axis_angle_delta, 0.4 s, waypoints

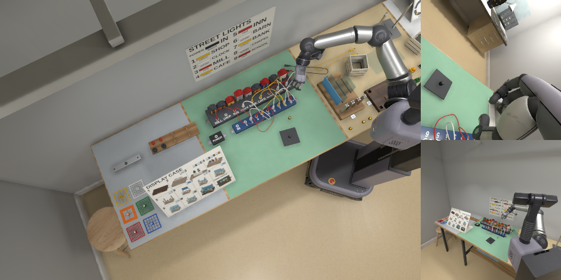R 533 -82 282, 18 21 -96, -26 95 16, 11, tips 14 23 90, 14 56 91, 6 36 63, -8 34 56. Base. Camera 605 639 1687, 17 -23 -96, -95 -31 -9

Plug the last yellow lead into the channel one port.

position: -7.0 -11.6 -0.5; rotation: -0.42 0.70 0.58 32.2; gripper: 1.1; thumb: 0.0 0.0 0.0; index: 0.0 0.0 0.0; middle: 0.0 0.0 0.0; ring: 0.0 0.0 0.0
base: 0.0 0.0 0.0
